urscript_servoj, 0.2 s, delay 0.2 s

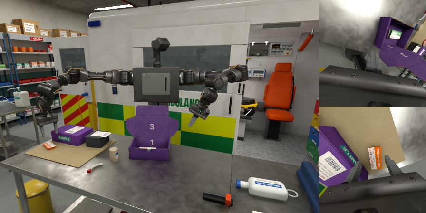R joints 108 61 -134 63 -68 21 -145, 487 -653 111, 0 1 -100, 85 -53 -1, 66. L joints 107 55 -112 118 -51 18 -23, 461 240 185, 0 -49 -87, -1 -87 49, 0. Torso joints 836. Base. Camera 1543 139 586, -96 -8 -26, -8 100 -1
servoj([1.8802, 1.0684, -2.3340, 1.1024, -1.1914, 0.3613, -2.5350]) # right
rq_move(102) # right
servoj([1.8679, 0.9650, -1.9612, 2.0676, -0.8923, 0.3068, -0.4060]) # left
rq_move(255) # left
set_torso([0.836])
set_base([0.000, 0.000, 0.0000])

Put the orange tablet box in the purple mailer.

servoj([1.8199, 1.0561, -2.3445, 1.0210, -1.1437, 0.3855, -2.5588]) # right
set_base([0.000, 0.000, 0.0002])
